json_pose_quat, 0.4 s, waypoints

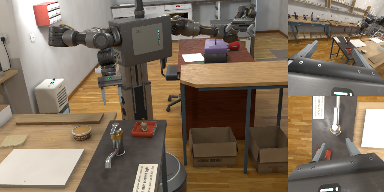R 533 -442 239, 37 -14 -92, -35 -94 0, 62. L 534 343 450, 44 -88 -17, -90 -44 -4, 110. Base. Camera 1802 -944 800, -82 43 -37, 49 87 -8
{"right": {"position": [0.533, -0.442, 0.239], "rotation": [0.036, 0.963, -0.176, 0.198], "gripper": 0.062}, "left": {"position": [0.534, 0.343, 0.450], "rotation": [0.329, 0.641, -0.414, 0.555], "gripper": 0.110}, "base": [0.000, 0.000, 0.000]}

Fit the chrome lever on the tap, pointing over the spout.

{"done": true}
